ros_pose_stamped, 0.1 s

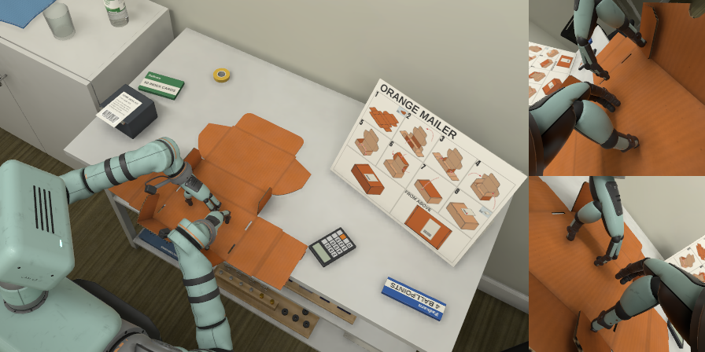R 470 -70 789, 7 0 -100, 100 5 7, 72, tips 13 -3 105, 17 82 105, 4 82 106. L 524 15 765, 1 0 -100, -16 99 0, 54, tips 13 -6 105, 18 -73 105, 3 -72 105. Base. Camera 8 -496 1989, 47 29 -84, 52 -85 0
right_pose: {position: {x: 0.4698, y: -0.0703, z: 0.7894}, orientation: {x: 0.688, y: 0.725, z: 0.024, w: 0.025}}
right_gripper: {position: 0.0722}
right_thumb: {thumb_x: 0.0126, thumb_y: -0.0026, thumb_z: 0.1054}
right_index: {index_x: 0.0175, index_y: 0.0822, index_z: 0.1053}
right_middle: {middle_x: 0.0035, middle_y: 0.0822, middle_z: 0.1056}
left_pose: {position: {x: 0.5242, y: 0.0146, z: 0.7647}, orientation: {x: -0.079, y: 0.997, z: -0.001, w: 0.003}}
left_gripper: {position: 0.0542}
left_thumb: {thumb_x: 0.0128, thumb_y: -0.0060, thumb_z: 0.1047}
left_index: {index_x: 0.0179, index_y: -0.0732, index_z: 0.1052}
left_middle: {middle_x: 0.0034, middle_y: -0.0723, middle_z: 0.1049}
base: {forward: 0.0000, left: 0.0000, turn_left: 0.000}

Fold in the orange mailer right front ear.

right_pose: {position: {x: 0.4706, y: -0.0702, z: 0.7888}, orientation: {x: 0.688, y: 0.725, z: 0.024, w: 0.024}}
right_gripper: {position: 0.0735}
right_thumb: {thumb_x: 0.0141, thumb_y: -0.0039, thumb_z: 0.1053}
right_index: {index_x: 0.0174, index_y: 0.0823, index_z: 0.1052}
right_middle: {middle_x: 0.0035, middle_y: 0.0824, middle_z: 0.1057}
left_pose: {position: {x: 0.5247, y: 0.0161, z: 0.7570}, orientation: {x: -0.081, y: 0.997, z: 0.000, w: 0.001}}
left_gripper: {position: 0.0529}
left_thumb: {thumb_x: 0.0121, thumb_y: -0.0071, thumb_z: 0.1051}
left_index: {index_x: 0.0179, index_y: -0.0738, index_z: 0.1052}
left_middle: {middle_x: 0.0028, middle_y: -0.0729, middle_z: 0.1058}
base: {forward: -0.0001, left: -0.0001, turn_left: 0.000}
